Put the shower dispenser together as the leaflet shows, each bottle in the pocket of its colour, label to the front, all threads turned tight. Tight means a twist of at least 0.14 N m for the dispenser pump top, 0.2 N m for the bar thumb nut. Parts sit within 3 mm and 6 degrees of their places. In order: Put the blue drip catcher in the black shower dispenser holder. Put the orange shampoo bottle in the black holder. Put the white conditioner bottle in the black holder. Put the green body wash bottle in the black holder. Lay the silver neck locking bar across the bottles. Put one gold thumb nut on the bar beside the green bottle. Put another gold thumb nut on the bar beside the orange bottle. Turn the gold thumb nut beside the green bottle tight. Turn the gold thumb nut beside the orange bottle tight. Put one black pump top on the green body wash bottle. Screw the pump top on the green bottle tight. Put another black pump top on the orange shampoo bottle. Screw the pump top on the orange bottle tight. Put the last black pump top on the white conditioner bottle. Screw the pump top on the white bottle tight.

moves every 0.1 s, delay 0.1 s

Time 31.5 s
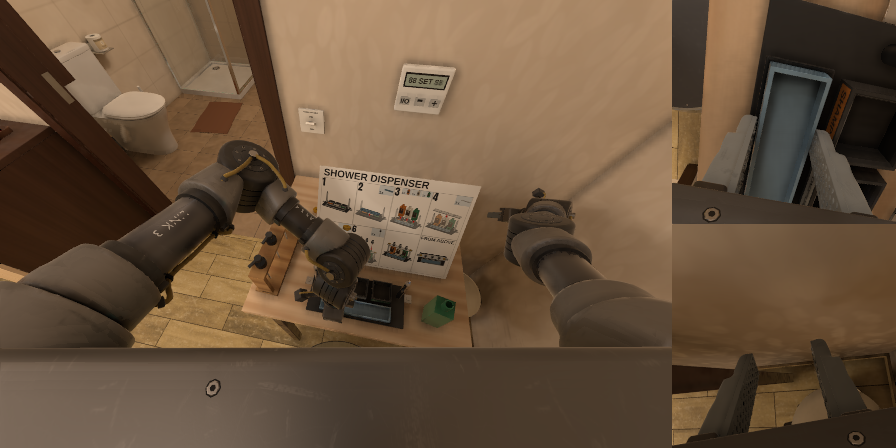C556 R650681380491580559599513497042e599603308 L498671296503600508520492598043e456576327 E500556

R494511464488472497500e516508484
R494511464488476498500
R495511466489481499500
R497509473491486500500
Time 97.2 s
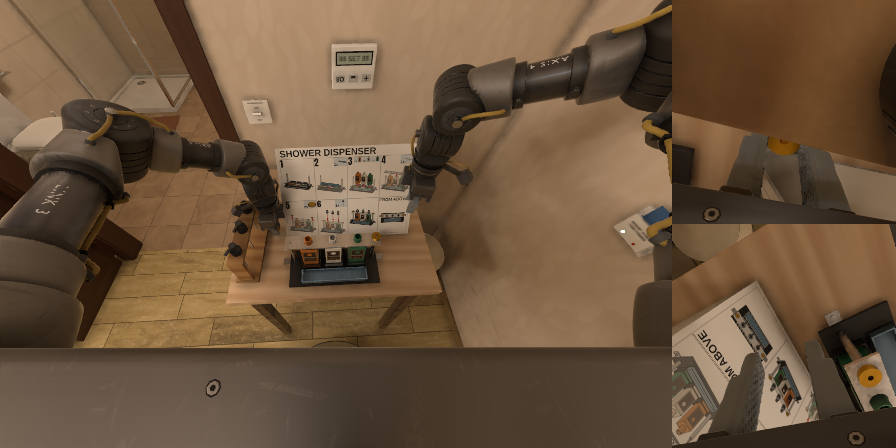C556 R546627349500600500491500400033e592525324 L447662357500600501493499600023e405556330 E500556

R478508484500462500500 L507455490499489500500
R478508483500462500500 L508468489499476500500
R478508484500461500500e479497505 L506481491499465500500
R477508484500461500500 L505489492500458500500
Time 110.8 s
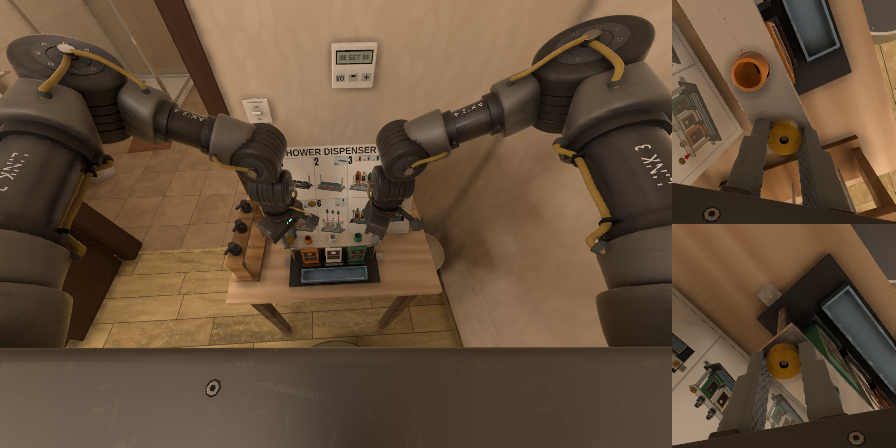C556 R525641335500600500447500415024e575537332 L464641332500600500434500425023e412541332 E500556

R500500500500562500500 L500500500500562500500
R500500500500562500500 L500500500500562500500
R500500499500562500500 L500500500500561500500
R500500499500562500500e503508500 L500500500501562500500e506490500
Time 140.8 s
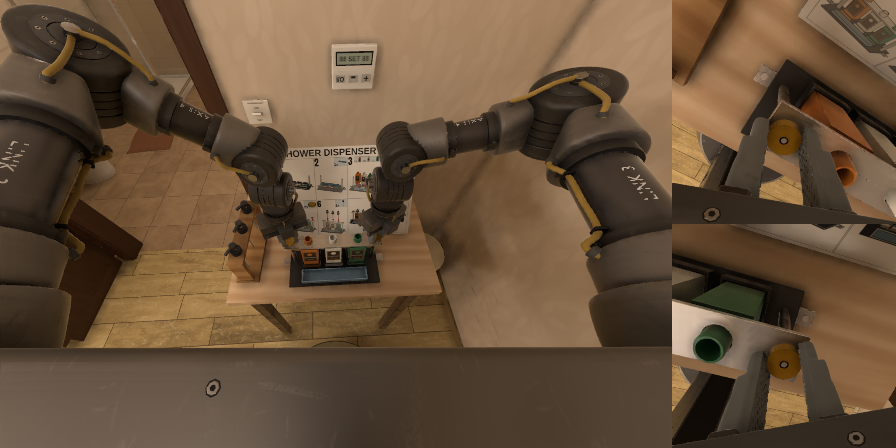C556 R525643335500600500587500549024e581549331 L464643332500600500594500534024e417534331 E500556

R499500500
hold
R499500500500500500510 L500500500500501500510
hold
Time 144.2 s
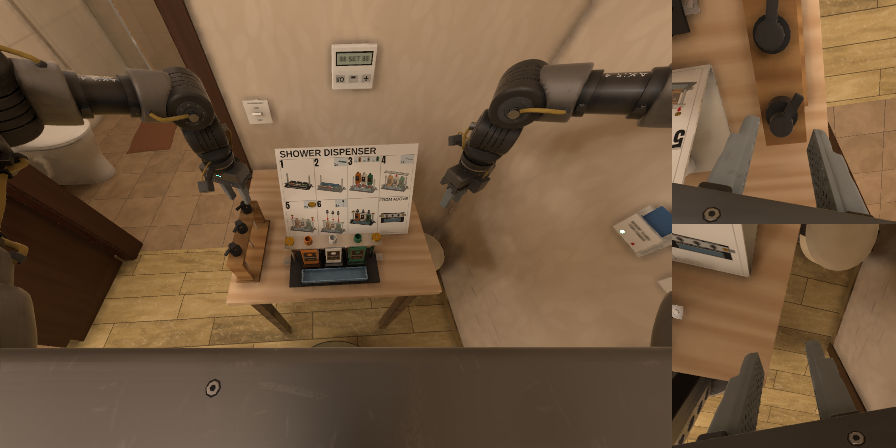C556 R575625352500600500588500548034e616532314 L428630360500600500405500532039e387535322 E500556

hold
hold
L501507501e504500502
L502516502e505508504
L502526502e505515505
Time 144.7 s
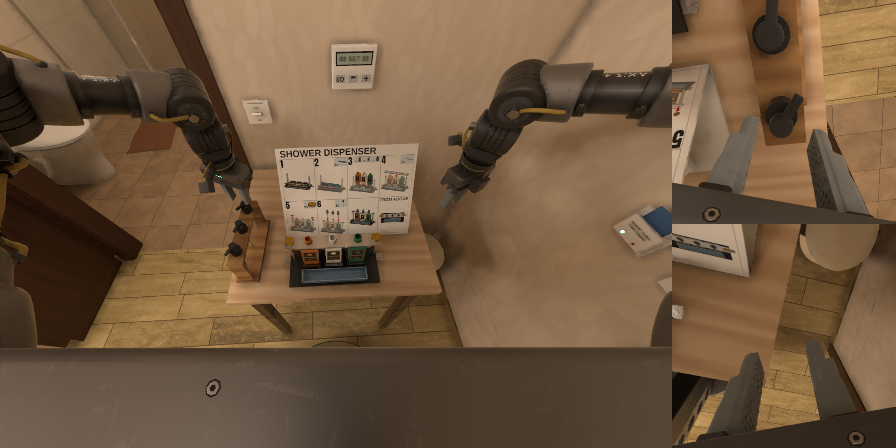C556 R575625352500600500588500548034e616532314 L428632360500600501405499532039e389536323 E500556

L501529500
L500524500
L500514500
hold
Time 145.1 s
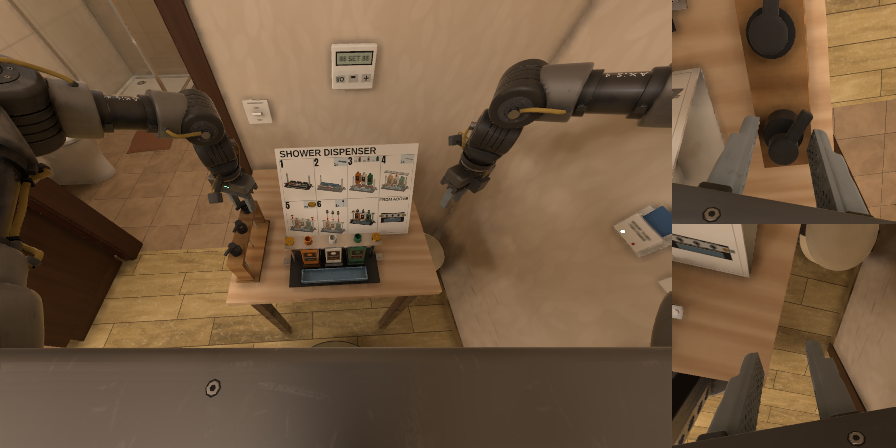C556 R575625352500600500588500548034e616532314 L428641360499600500405499532039e390541324 E500556

hold
hold
L500500500500500500461
hold
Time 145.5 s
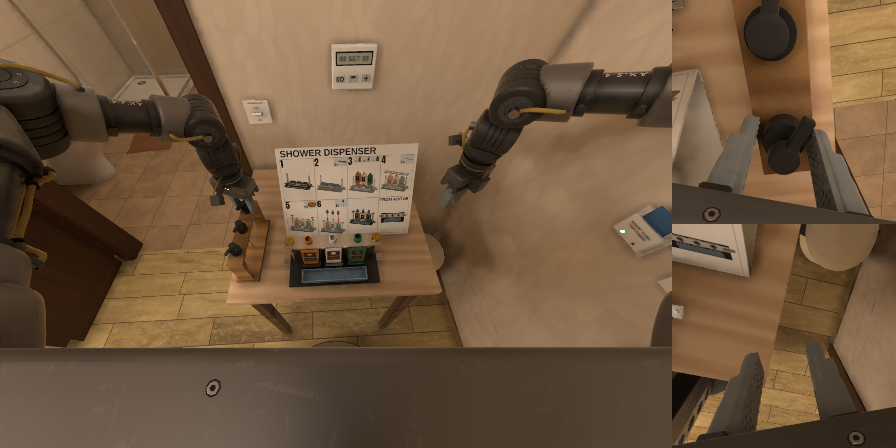C556 R575625352500600500588500548034e616532314 L428642360500600500405499532039e390542324 E500556

hold
hold
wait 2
L500492500
L500482500
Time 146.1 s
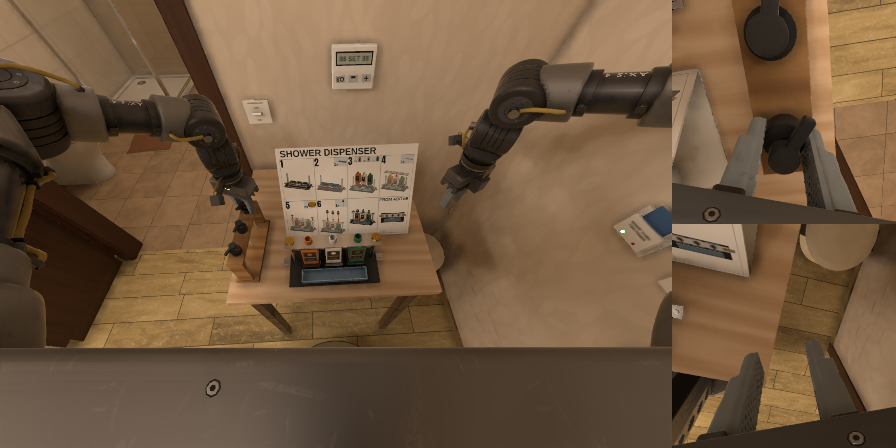C556 R575625352500600500588500548034e616532314 L428642360500600500405499532029e390542324 E500556

L500464500
L500451499
L500440499
L504440498499499500500
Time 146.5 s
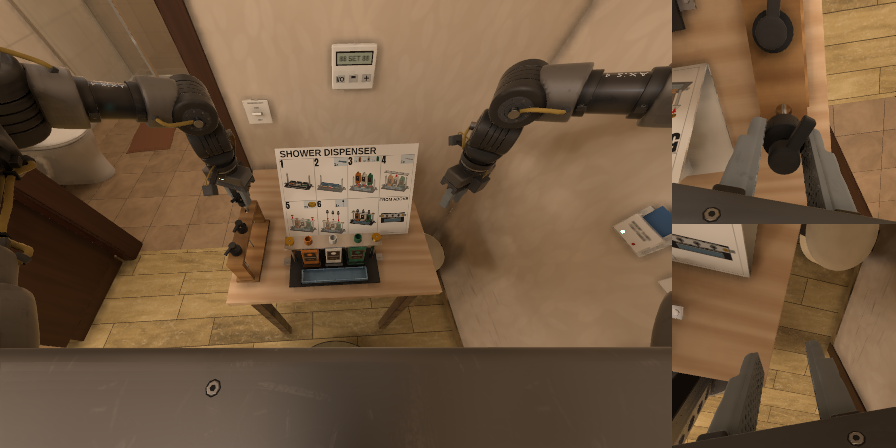C556 R575625352500600500588500548034e616532314 L428628360500600501405499532029e388531321 E500556

L520450494499495500500e510467496
L539465488499490500500e522471502
L552480484499487500500e532476507
L559489483500486500500e538485511
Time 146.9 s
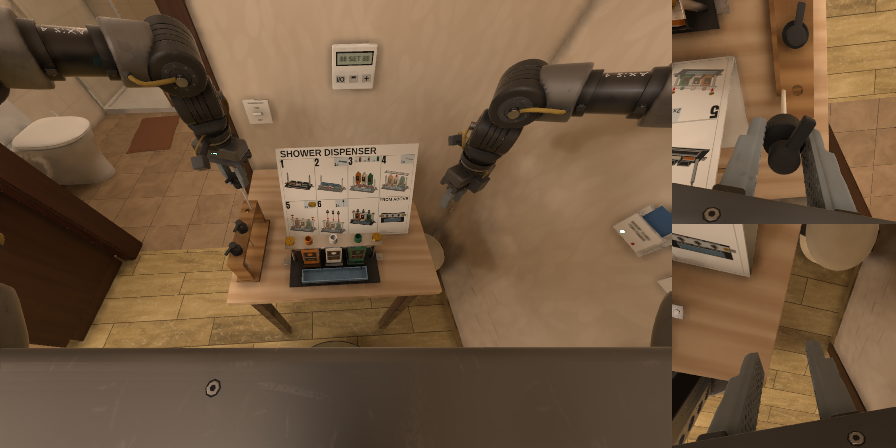C556 R575625352500600500588500548034e617532314 L438610357500600501403500523029e395520321 E500556

L560496482500487500500e540494513
L561498481500487500500
L559499481500487500500
L560498481500487499500e548496509
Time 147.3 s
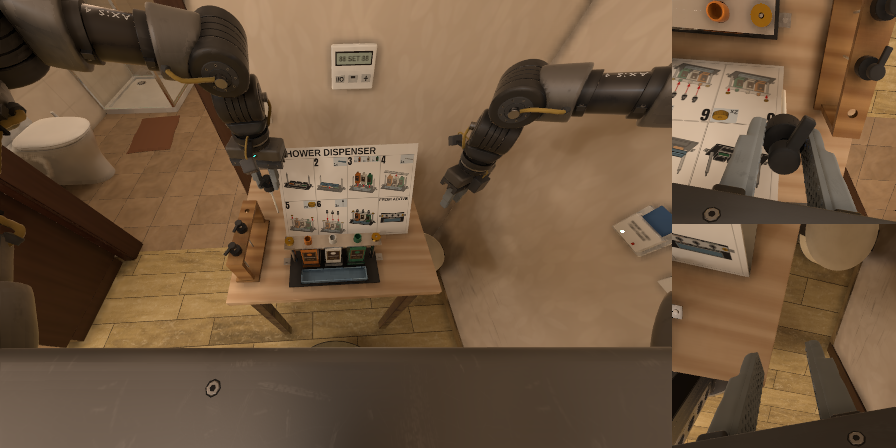C556 R575625352500600500588500548034e616532314 L461608350499600500400499506029e411518326 E500556

L560498481500487499500e551491505
L560498481500486499500e553493503
L560498481500486500500
L560498482500487500500
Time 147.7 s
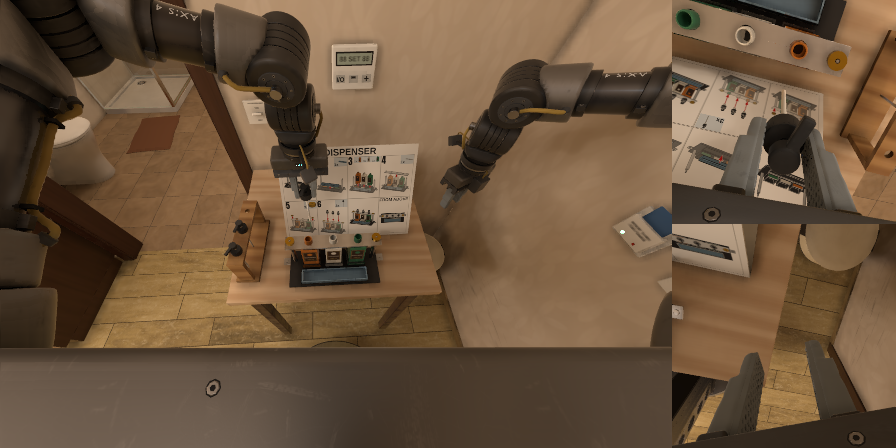C556 R575625352500600500588500548034e616532314 L484608343500600501401500487029e432516328 E500556

L559500482500487500500
L556502483500488499500
L544506486500490499500
L529508491500493499500
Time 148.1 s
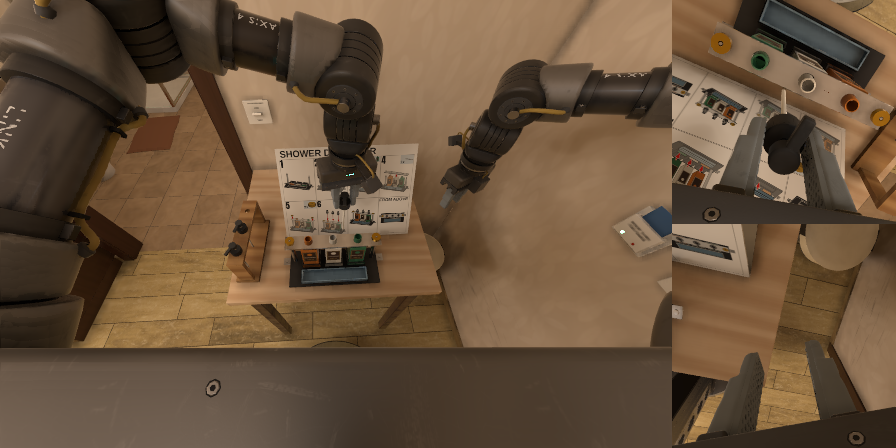C556 R575625352500600500588500548034e616532314 L507608336500600500404500471029e451519326 E500556

L514506495500496500500
hold
hold
hold
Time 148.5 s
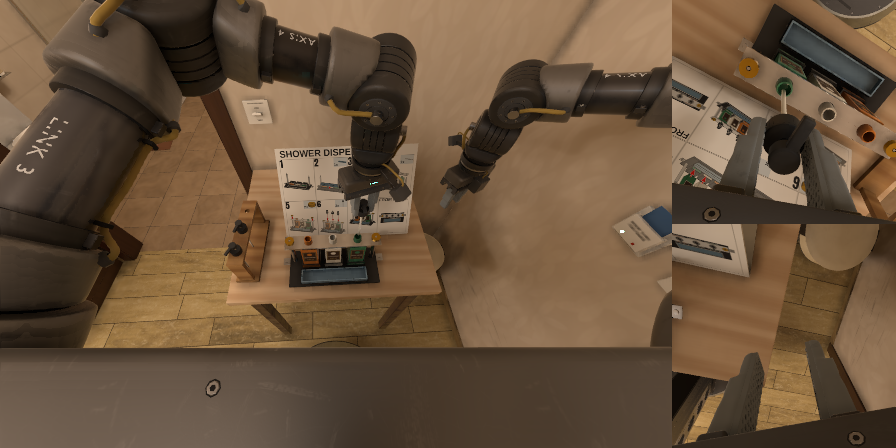C556 R575625352500600500588500548034e616532314 L512610334499600500406499466029e455521326 E500556

hold
L499509500
L499520501
L499535500
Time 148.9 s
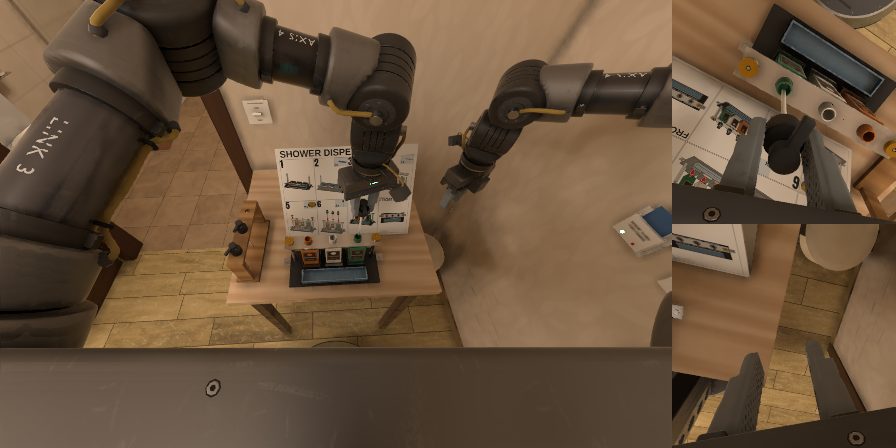C556 R575625352500600500588500548034e616532314 L512612334499600500406499466029e455523327 E500556

L499544500e504528506
L500549500e505533506
L500547500e505533505
L500538500e505526503
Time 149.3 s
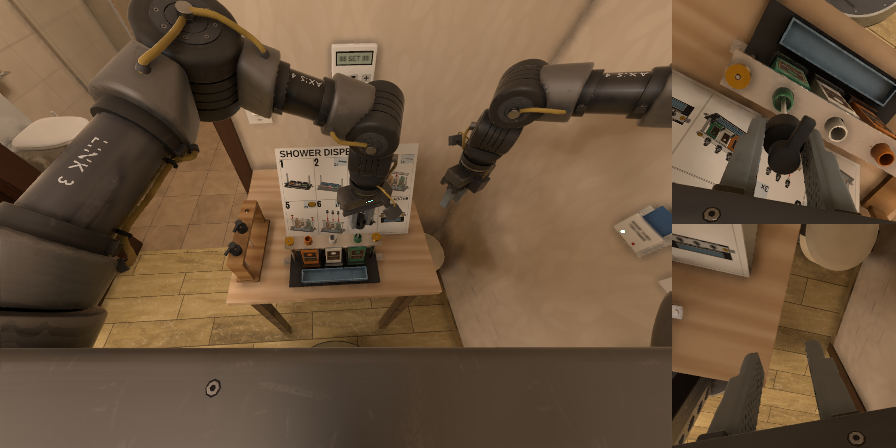C556 R575625352500600500588500548034e616532314 L512629334499600500406499466029e457535329 E500556

L499527500
L499516500
L500509499
hold
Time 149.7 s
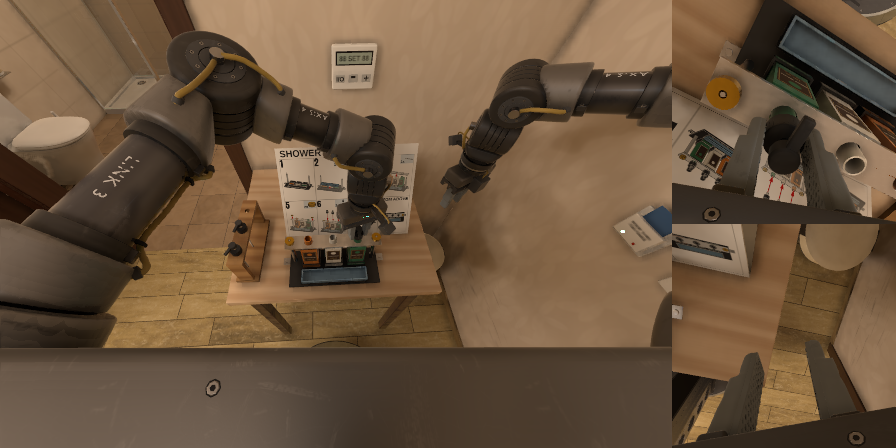C556 R575625352500600500588500548034e616532314 L512638334499600500406499466029e458540329 E500556

hold
hold
L500502500500521500500
L500502500500543500500
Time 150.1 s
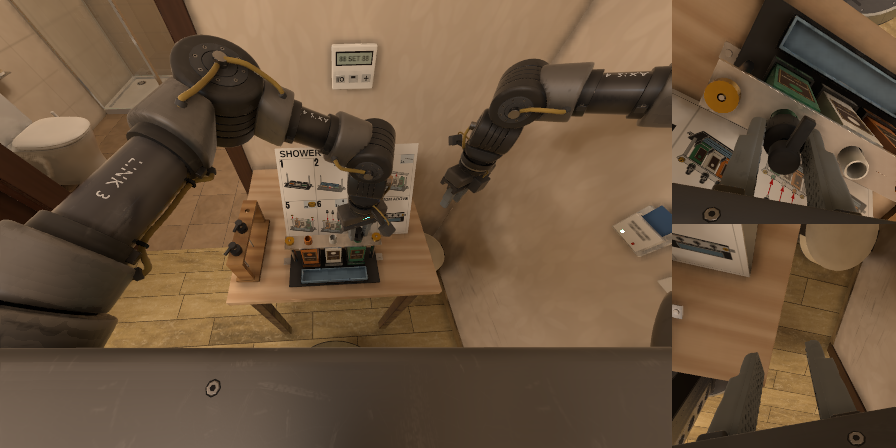C556 R575625352500600500588500548034e616532314 L512639334499600500406500466029e459541330 E500556

L500502500500556500500
L499502500500557500500
L499502500499558500500e503493498
L499502500499558500500
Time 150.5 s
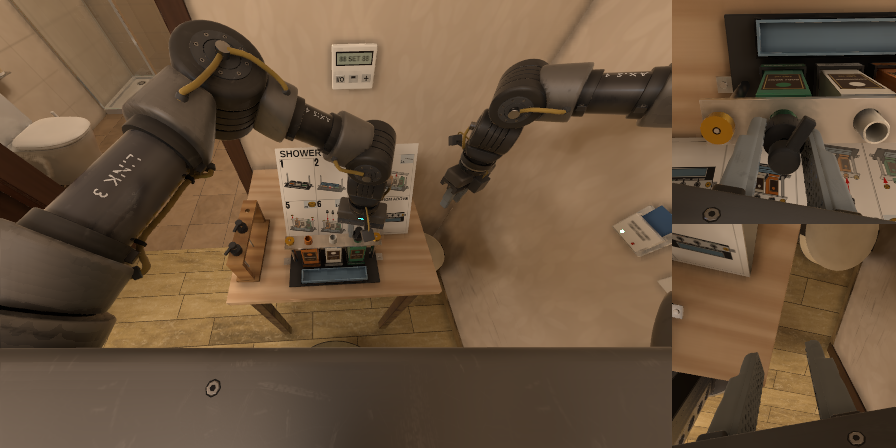C556 R575625352500600500588500548034e616532314 L512639334500600501407499538029e461536328 E500556

L499502500499557500500e500500500
L499502500500558500500e499504501
L499502500500558500500e499504501
L499502500500558500500e498501501
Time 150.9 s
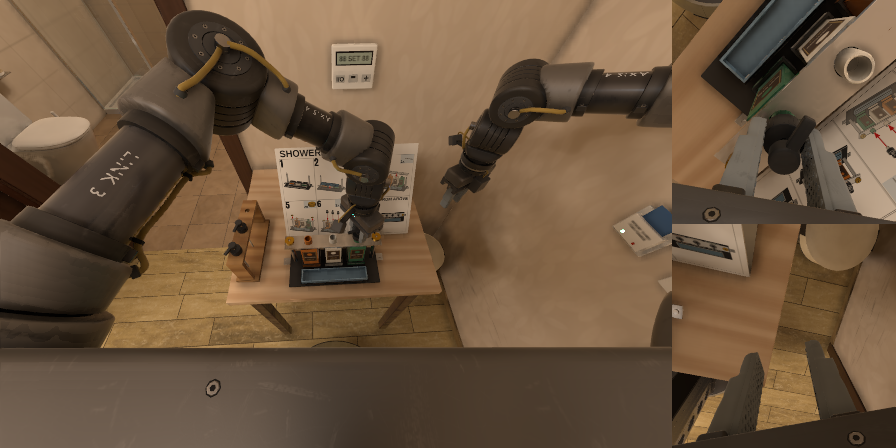C556 R575625352500600500588500548034e616532314 L512639334500600501451500587029e461535328 E500556

L499502500500558500500e500500500
L499502500500557500500e499504501
L499502500500558501500
L499502500500558501500e501502500
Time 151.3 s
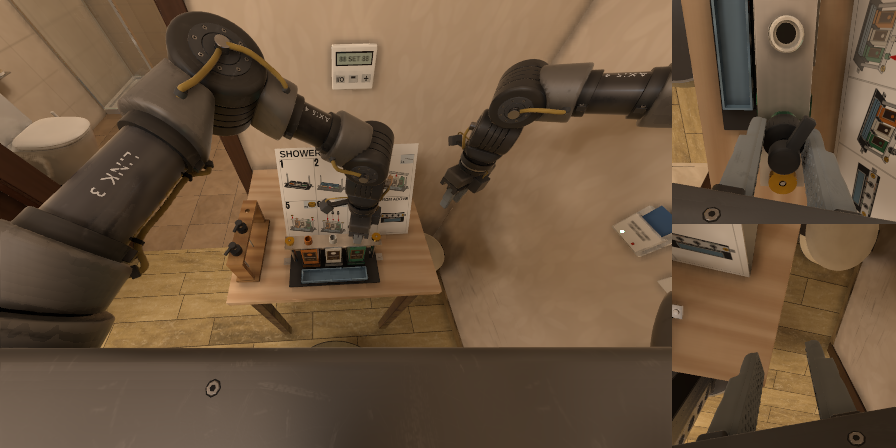C556 R575625352500600500588500548034e616532314 L512639334501600500534499594029e460535328 E500556

L499502500500558500500
L499502500500557500500e498502501
L499502500500558500500
L499502500500554501500
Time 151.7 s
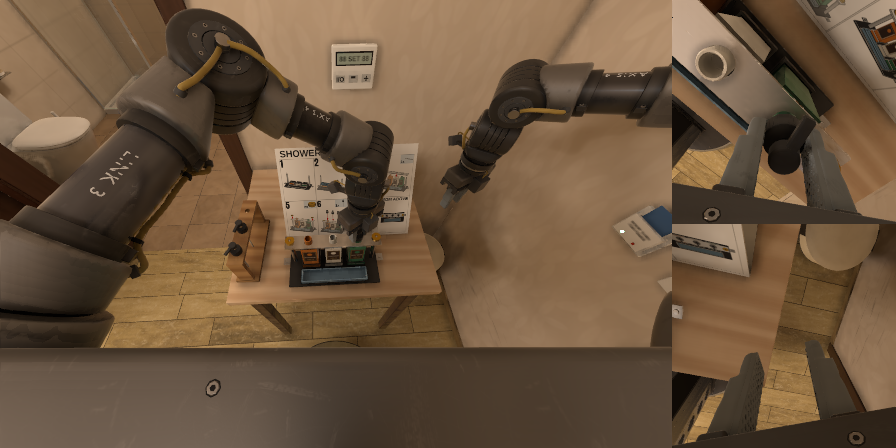C556 R575625352500600500588500548034e616532314 L512639334501600500586499552029e460535328 E500556

L499502501500537501500
hold
hold
hold
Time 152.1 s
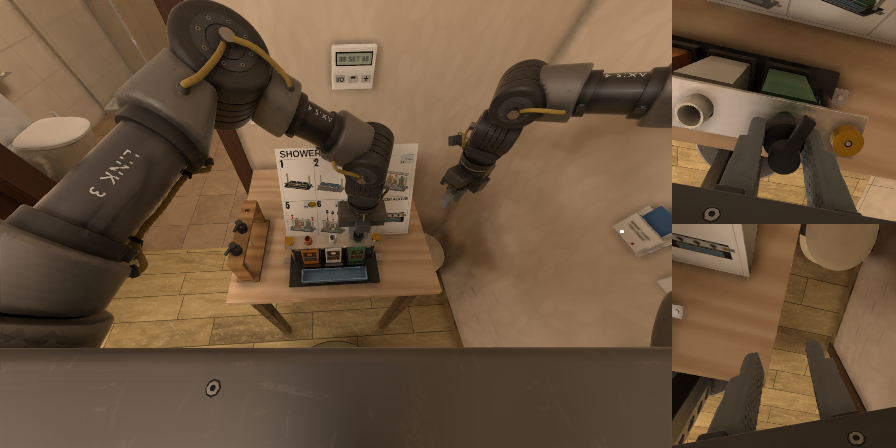C556 R575625352500600500588500548034e616532314 L512639334500600500600500503029e462533327 E500556

L499502500500500500540
hold
hold
hold
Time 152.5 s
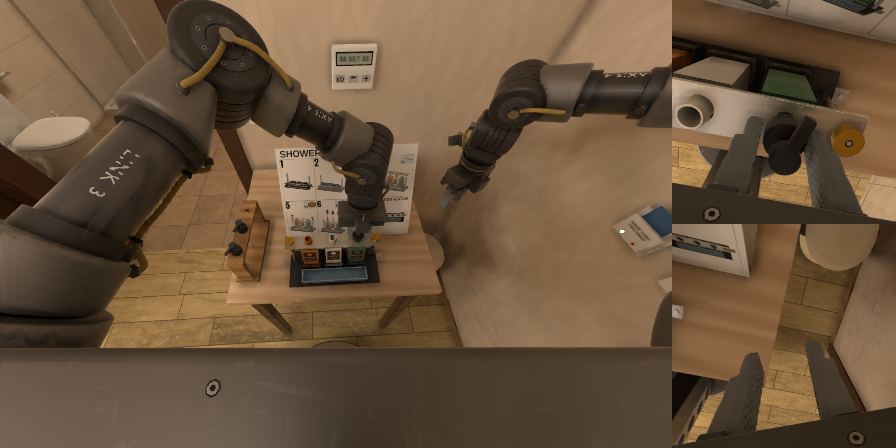C556 R575625352500600500588500548034e616532314 L512640334501600500600499503048e462533327 E500556

hold
hold
L500499500500497500500
L500499500500478500500
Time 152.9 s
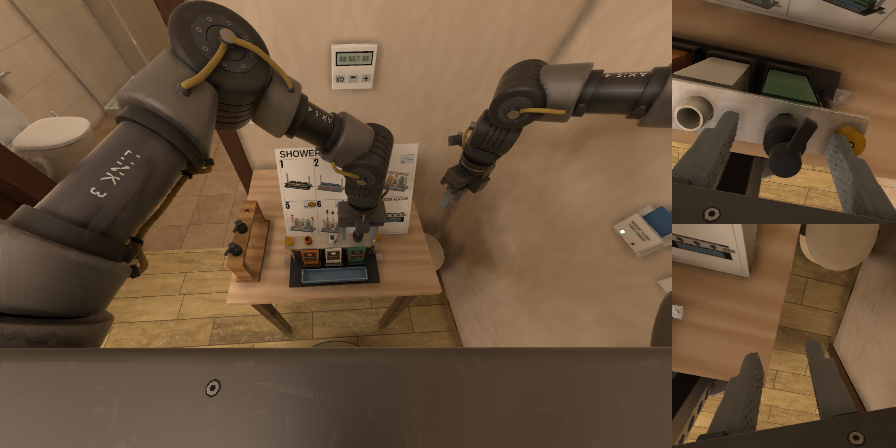C556 R575625352500600500588500548034e616532314 L512640334500600500600500503069e462533327 E500556

L500500500500456500500
L499500500500442500500
L499500500500439500500
L499500500500439500500
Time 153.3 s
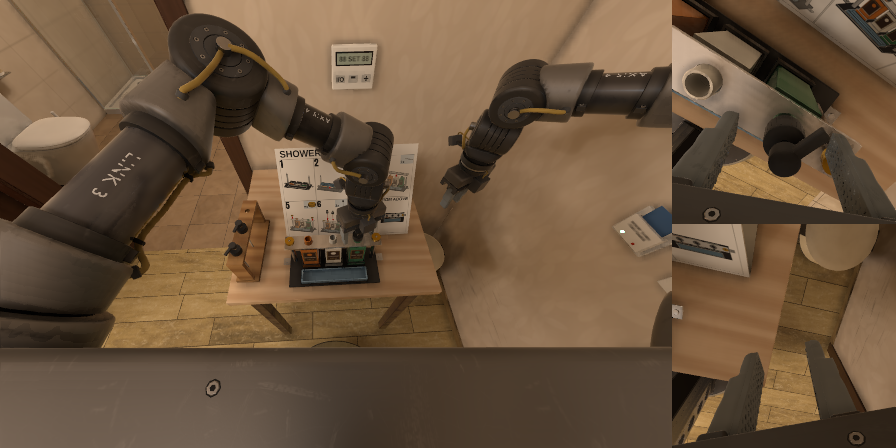C556 R575625352500600500588500548034e616532314 L512640334500600500587500549069e460537328 E500556

L500500500500439500500
L500500499500439500500
L500500500500440500500
L500500500500440500500
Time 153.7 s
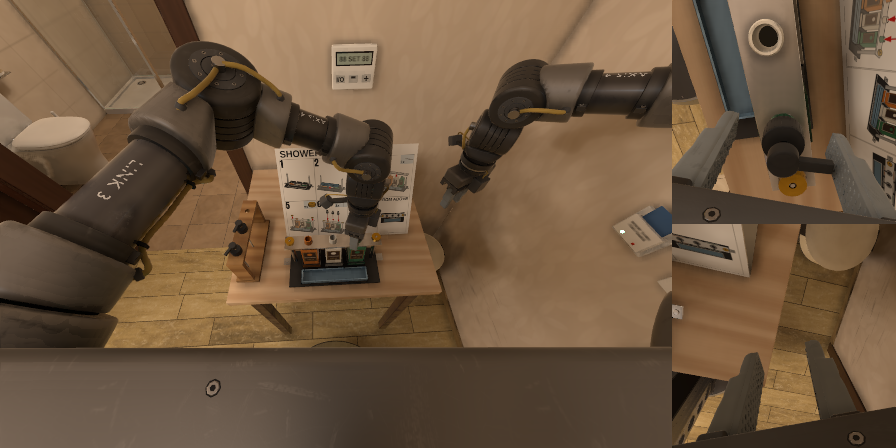C556 R575625352500600500588500548034e616532314 L512640334500600500523500597069e457543330 E500556

L500500500500439500500e498507501
L500499499500439500500e500500500
L500499500500439500500e502496499
L500499499500439500500e502496499
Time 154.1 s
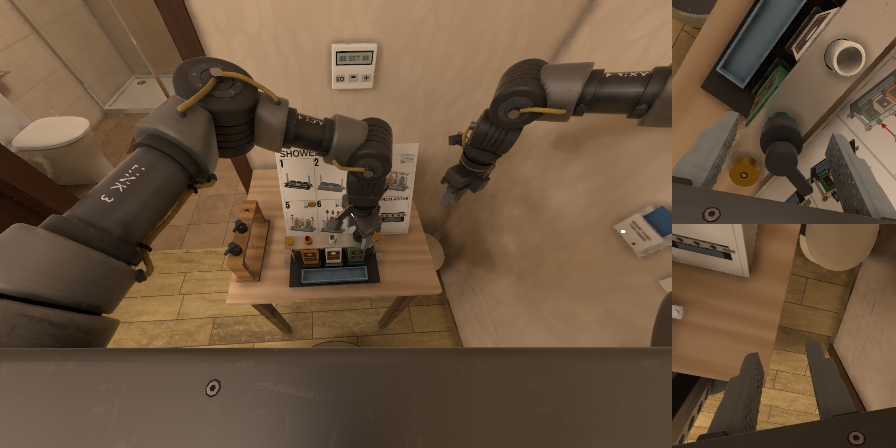C556 R575625352500600500588500548034e616532314 L512639334500600500437500577069e456546330 E500556

L500500500500439500500e500501500
L500501499500439500500e502501499
L500499500500439500500e499501501
L500499500500439500500e502498499
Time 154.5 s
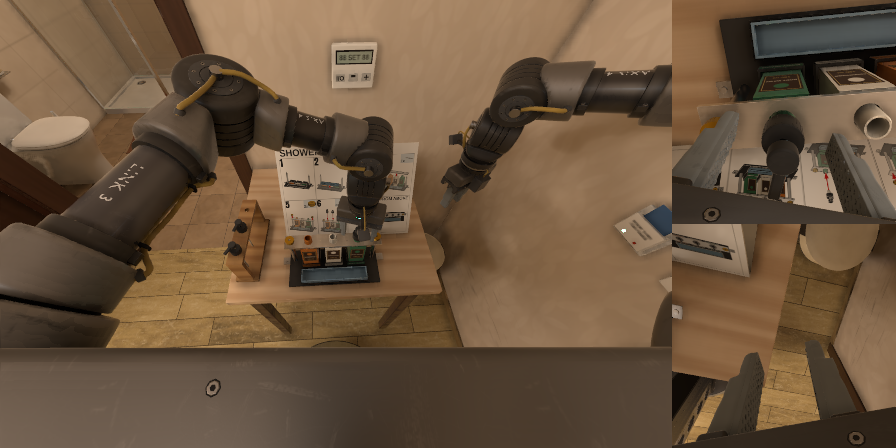C556 R575624352500600500588500548034e616532314 L512639334500600500401500516069e456546330 E500556

L499500499500439500500e500501500
L500499500500439500500e500500500
L500500500500439500500e500502500
L500501500500439500500e502499499
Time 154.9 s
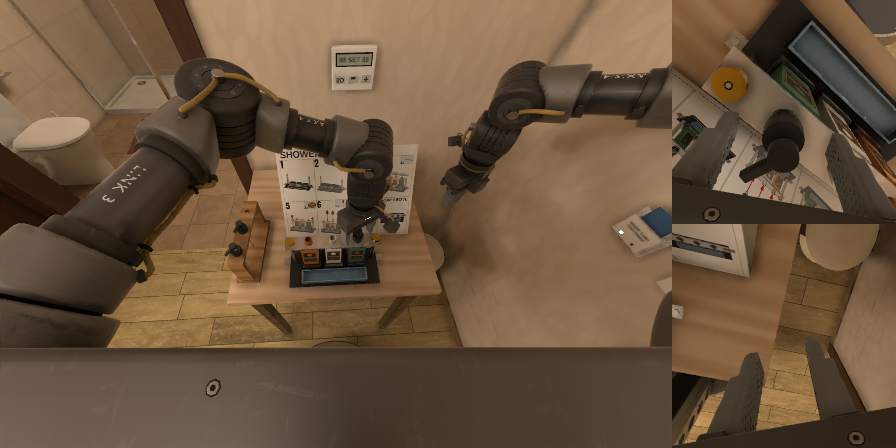C556 R575625352500600500588500548034e616533314 L512640334500600500428500431069e456547331 E500556

L500499500500439500500e499499501
L500499499500439500500e499497501
L500499499500439500500e500500500
L500500500500439500500e499498501
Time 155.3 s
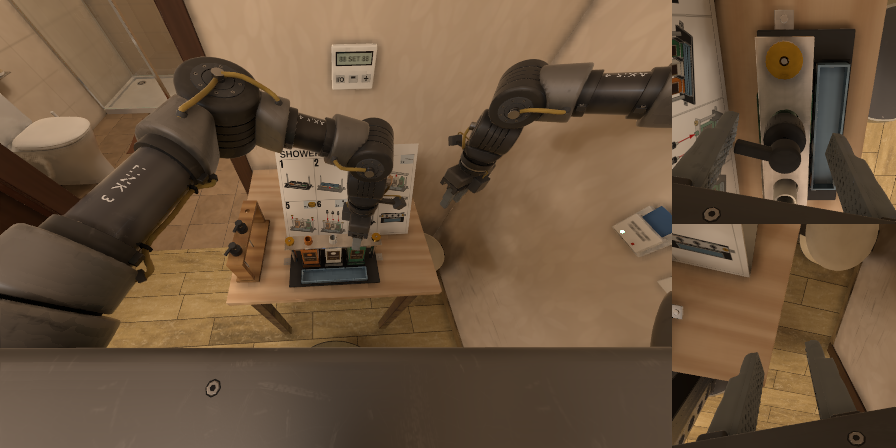C556 R575625352500600500588500548034e616533314 L512639334500600500502500400069e457546330 E500556

L500500500500440500471
Re500499500 L499499500500440500500e497505501
L499500499500443500460e498502501
L500500501500462500460
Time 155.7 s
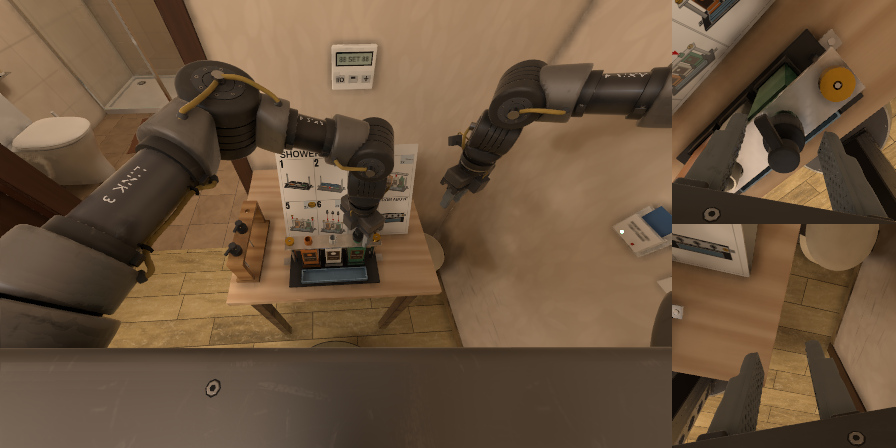C556 R575625352500600500588500548034e616532314 L512639334500600500567500426049e456547331 E500556

L500500500500483500465
L500500500
L500500500500503500500
L500500500500523500500e501491500
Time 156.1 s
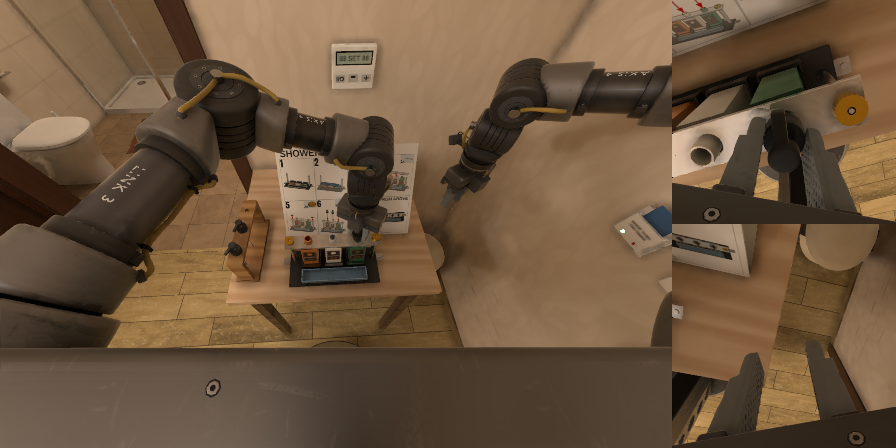C556 R575625352500600500588500548034e616532314 L512639334500600500588500452029e456547331 E500556

L500500500500545500500
L500500500500559500500
L500500500500562500500e506484497
L499500500500562500500
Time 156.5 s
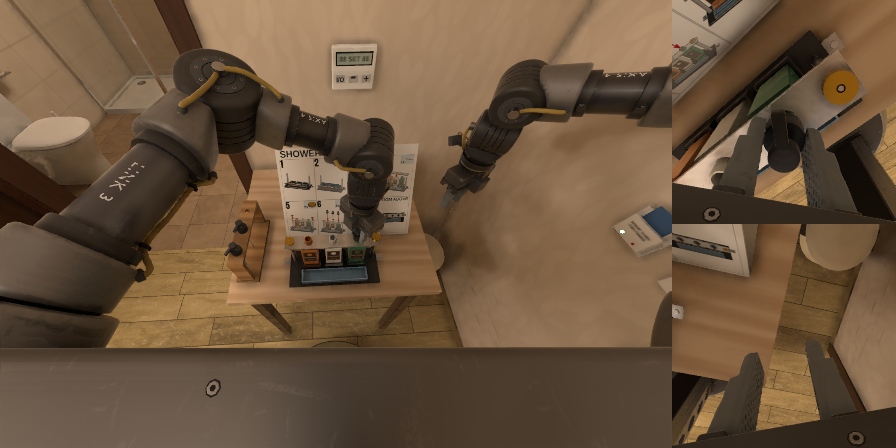C556 R575625352500600500588500548034e616532314 L512639334500600500555500417029e458543330 E500556

L499500500500562500500e506482496
L499500500500562500500
L500500500500562500500e505490497
L499500500500561501500e504495498
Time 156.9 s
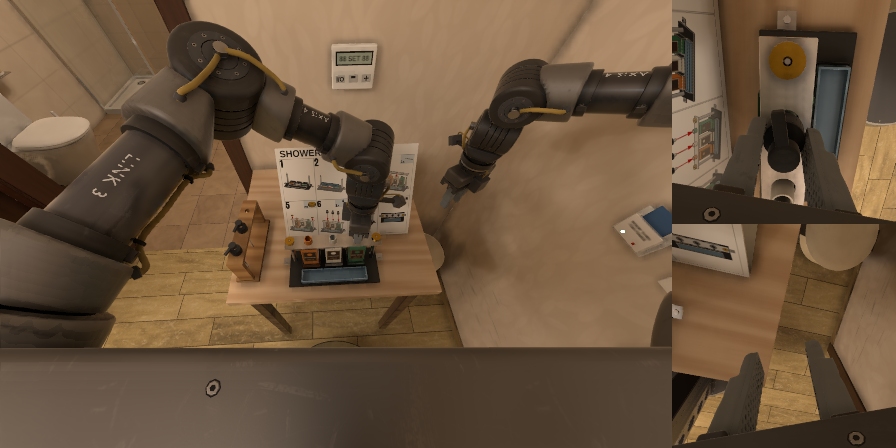C556 R575625352500600500588500548034e616532314 L512639334500600500475500403029e460537329 E500556

L500500499500562501500e503499499
L499500499500562501500e501501500
L499500499500562501500
L499500500499562501500e500500500
